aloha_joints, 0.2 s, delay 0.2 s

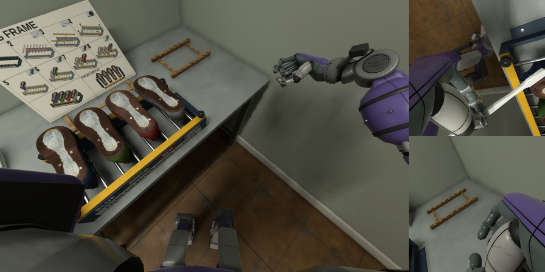R joints 53 50 -27 90 98 -53 20, 544 -181 193, -13 81 -57, 99 12 -5, 13, tips 17 27 107, 17 67 108, 6 44 74, -10 40 66. L joints -61 10 84 128 124 -100 121, 55 363 244, 76 -60 -26, 47 22 85, 0, tips 16 -38 124, 20 -52 125, 5 -52 124, -13 -50 120. Torso joints 468. Base. Head 6 63. Camera 131 7 535, 45 4 -89, 10 -100 0
[-1.066, 0.183, 1.461, 2.228, 2.164, -1.743, 2.107, 0.00, 0.016, -0.038, 0.124, 0.020, -0.052, 0.125, 0.005, -0.052, 0.124, -0.013, -0.050, 0.120, 0.922, 0.869, -0.477, 1.565, 1.716, -0.929, 0.348, 0.13, 0.017, 0.027, 0.107, 0.017, 0.067, 0.108, 0.006, 0.044, 0.074, -0.010, 0.040, 0.066, 0.468, 0.000, 0.000, 0.000, 0.100, 1.099]

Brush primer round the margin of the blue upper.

[-1.066, 0.182, 1.461, 2.227, 2.164, -1.743, 2.107, 0.00, 0.019, -0.072, 0.105, 0.019, -0.030, 0.113, 0.005, -0.043, 0.120, -0.012, -0.047, 0.119, 0.922, 0.869, -0.477, 1.566, 1.716, -0.929, 0.349, 0.13, 0.017, 0.027, 0.107, 0.017, 0.067, 0.108, 0.006, 0.044, 0.074, -0.010, 0.040, 0.066, 0.468, -0.038, 0.064, 0.001, 0.100, 1.098]
